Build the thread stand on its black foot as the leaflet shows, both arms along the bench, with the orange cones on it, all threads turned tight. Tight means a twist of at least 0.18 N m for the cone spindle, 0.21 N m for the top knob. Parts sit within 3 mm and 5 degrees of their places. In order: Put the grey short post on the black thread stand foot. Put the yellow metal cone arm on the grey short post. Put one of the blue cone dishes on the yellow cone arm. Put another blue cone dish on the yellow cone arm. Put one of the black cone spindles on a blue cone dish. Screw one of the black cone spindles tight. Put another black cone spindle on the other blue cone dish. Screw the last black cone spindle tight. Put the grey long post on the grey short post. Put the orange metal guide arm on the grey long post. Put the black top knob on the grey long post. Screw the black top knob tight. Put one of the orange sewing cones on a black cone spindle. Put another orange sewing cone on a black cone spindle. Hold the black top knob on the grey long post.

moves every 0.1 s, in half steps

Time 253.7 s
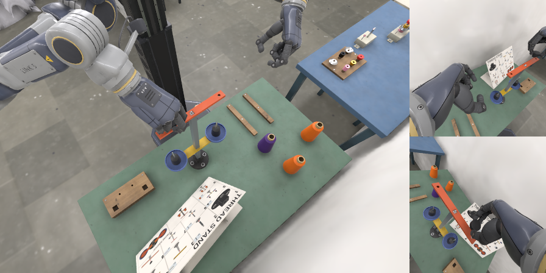C566 R480604309500600501589500455023t515527624i524565625m506565625r490543556l478542551e383582317 L542605359443579476462500592023t517480607i517427608m506456574r490460566l479461560e576614457

R557500558500468500500e549496464
R548500549499472498500t503522493i498487496
R533500535502480499500
R519498522502488499500t503523493m500489496
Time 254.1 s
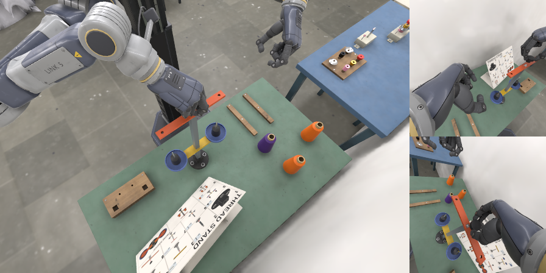C566 R491605320500600501597500476023t515527624i524565625m506565625r490543556l478542551e393581310 L542606359443579476462500592023t517480607i517427608m506456574r490460566l479461560e575614457

R507498512
R500498504
hold
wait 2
R499500503
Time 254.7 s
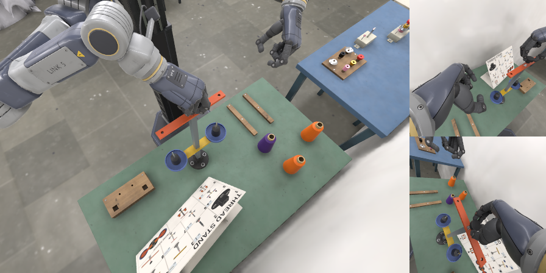C566 R492605320500600501597500477023t515527624i524565625m506565625r490543556l478542551e394581310 L542606359443579476462500592023t517480607i517427608m506456574r490460566l479461560e575614457

R499504503497500499500t502522493m500491496
R497506504495498498500
R497508506
R497506506497500499500
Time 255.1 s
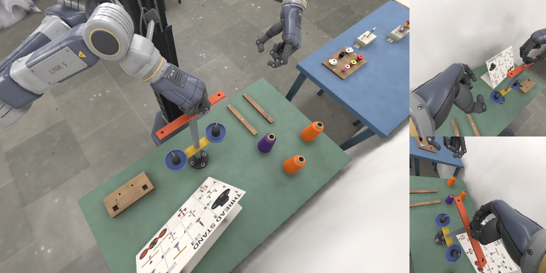C566 R492606321501600499598499478023t515527624i524565625m506565625r490543556l478542551e394582310 L542606359443579476462500592023t517480607i517427608m506456574r490460566l479461560e575614457

R497504504
R498506501
R498508501t503523493m500490496
R498508501
